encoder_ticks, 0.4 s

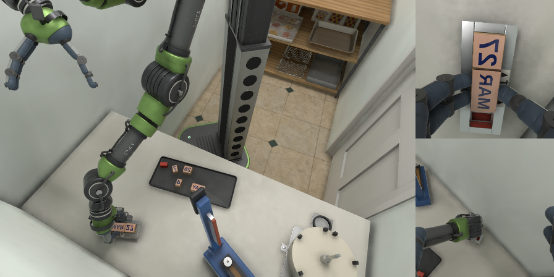R joints -45 49 72 54 -111 34, 472 392 542, 6 81 -58, 94 15 31, 126, tips 0 -75 146, 12 74 147, -12 74 147. L joints 37 25 42 -36 -40 -122, 493 583 48, -2 -2 -100, 29 96 -3, 26, tips 0 22 145, 12 -21 146, -12 -21 146. Torso joints 825. Base. Camera 231 835 896, -12 -54 -83, -98 21 1
1536,2611,2862,2666,789,2431,126,0,-75,146,12,74,147,-12,74,147,2469,2336,2521,1644,1591,661,26,0,22,145,12,-21,146,-12,-21,146,825,0,0,2048

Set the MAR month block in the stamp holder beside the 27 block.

1536,2611,2862,2666,789,2432,126,0,-75,146,12,74,147,-12,74,147,2468,2326,2553,1654,1569,652,33,0,26,145,12,-25,146,-12,-25,146,825,0,0,2048
